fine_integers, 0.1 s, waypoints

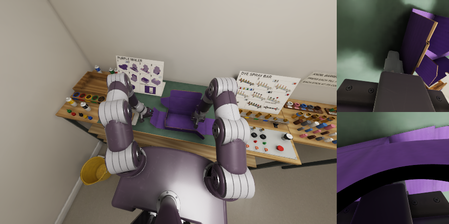R 456 -118 868, 10 0 -99, 2 -100 0, 7. L 416 209 873, 2 -54 -84, 5 -84 54, 0. Base. Camera 8 15 1683, 52 10 -85, 19 -98 0
45626,-11830,86812,31350,373,1624,661,41579,20878,87347,25699,726,85,0,0,0,0

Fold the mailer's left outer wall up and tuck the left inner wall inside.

45517,-11789,86042,31409,368,1464,567,41720,19789,89335,25716,748,80,0,-31,10,3
